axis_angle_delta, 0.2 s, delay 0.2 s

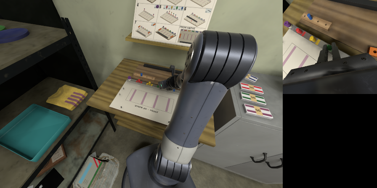R 505 -156 70, 70 10 -70, 14 -99 0, 15. Base. Camera 15 131 601, 63 -18 -76, -28 -96 0

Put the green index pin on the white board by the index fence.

position: 0.0 0.0 -1.7; gripper: 0.0
